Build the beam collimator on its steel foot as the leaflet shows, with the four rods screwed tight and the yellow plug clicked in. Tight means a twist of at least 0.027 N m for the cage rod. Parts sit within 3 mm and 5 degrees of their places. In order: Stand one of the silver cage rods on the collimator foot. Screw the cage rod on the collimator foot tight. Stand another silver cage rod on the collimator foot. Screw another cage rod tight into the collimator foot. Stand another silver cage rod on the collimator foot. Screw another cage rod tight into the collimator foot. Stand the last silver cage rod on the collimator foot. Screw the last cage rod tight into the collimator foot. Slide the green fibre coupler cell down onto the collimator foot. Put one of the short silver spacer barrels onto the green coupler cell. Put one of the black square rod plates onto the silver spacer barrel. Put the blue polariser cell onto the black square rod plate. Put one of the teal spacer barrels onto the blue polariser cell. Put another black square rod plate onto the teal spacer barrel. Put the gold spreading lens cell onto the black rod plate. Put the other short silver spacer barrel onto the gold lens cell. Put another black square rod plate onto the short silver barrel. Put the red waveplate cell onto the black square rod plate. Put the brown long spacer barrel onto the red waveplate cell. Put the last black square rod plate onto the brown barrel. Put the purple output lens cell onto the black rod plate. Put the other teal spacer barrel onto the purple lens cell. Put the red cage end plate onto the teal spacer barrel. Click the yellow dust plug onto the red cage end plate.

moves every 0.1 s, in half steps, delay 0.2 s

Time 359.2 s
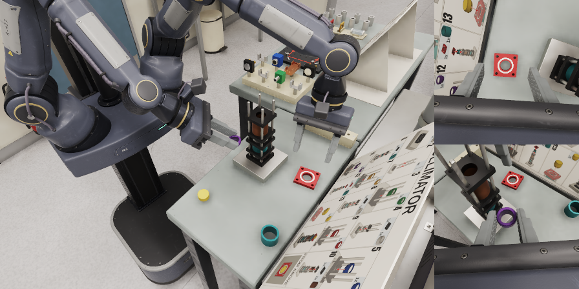C546 R499617369577564502503500400029e412523396 L543631362486597478415499552064e490544413

R498422532501502498500e445484527 L497498501
R508444538e474494541
R514466539
R514484528
R510492517
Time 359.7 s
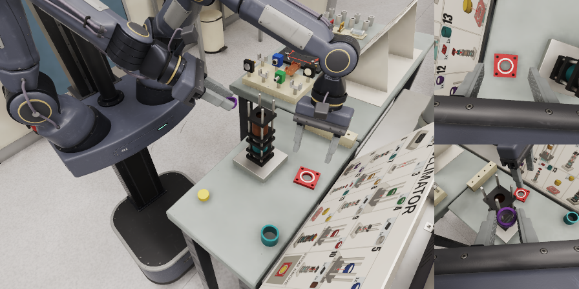C546 R498598377577564501502500400029e393516398 L543631362486597478415499552064e490544413

R502496510
hold
R497498501
hold
R502500501
R517500501
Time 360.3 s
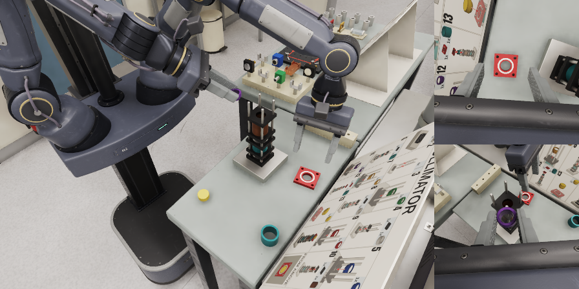C546 R501596381577564501502500400029e393516403 L543631362486597478415500552064e490544413

R534502501
R547504502
R550502504
R542502503
R532504501
